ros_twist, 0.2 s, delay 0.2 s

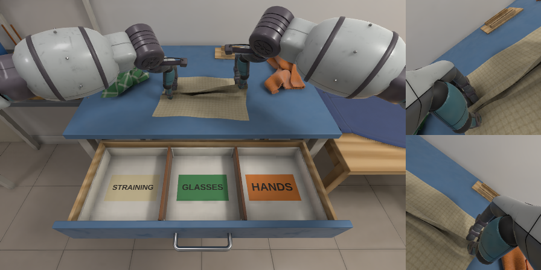R 829 -136 174, 1 0 -100, 100 5 1, 0, tips 21 49 151, 31 65 154, 6 63 153. L 834 118 135, 0 0 -100, -100 7 0, 21, tips 21 -37 153, 30 -78 155, 6 -78 154. Base. Head 0 50. Camera 229 0 599, 64 0 -77, 0 -100 0

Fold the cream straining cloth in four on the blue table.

right_twist: {linear: {x: 0.000, y: 0.000, z: 0.000}, angular: {x: 0.00, y: 0.00, z: 0.00}}
right_gripper: {position: 0.000}
right_thumb: {thumb_x: 0.000, thumb_y: 0.000, thumb_z: 0.000}
right_index: {index_x: 0.000, index_y: 0.000, index_z: 0.000}
right_middle: {middle_x: 0.000, middle_y: 0.000, middle_z: 0.000}
left_twist: {linear: {x: 0.000, y: 0.000, z: 0.000}, angular: {x: 0.00, y: 0.00, z: 0.00}}
left_gripper: {position: 0.000}
left_thumb: {thumb_x: 0.006, thumb_y: -0.074, thumb_z: -0.025}
left_index: {index_x: 0.000, index_y: 0.050, index_z: -0.020}
left_middle: {middle_x: 0.000, middle_y: 0.016, middle_z: -0.010}
cmd_vel: {linear: {x: 0.000, y: 0.000}, angular: {z: 0.00}}
head: {pan: 0.00, tilt: 0.00}
